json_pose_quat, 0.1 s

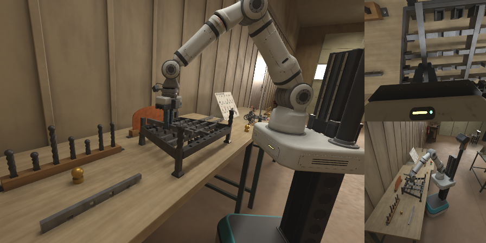R 597 70 125, -1 0 -100, -60 -80 0, 12. Base. Camera 547 759 329, -1 -97 -26, -100 -1 7
{"arm": {"position": [0.597, 0.070, 0.125], "rotation": [0.001, 0.950, -0.314, -0.004], "gripper": 0.012}, "base": [0.000, 0.000, 0.000]}

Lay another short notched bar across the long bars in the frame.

{"arm": {"position": [0.596, 0.070, 0.125], "rotation": [0.001, 0.950, -0.314, 0.000], "gripper": 0.000}}
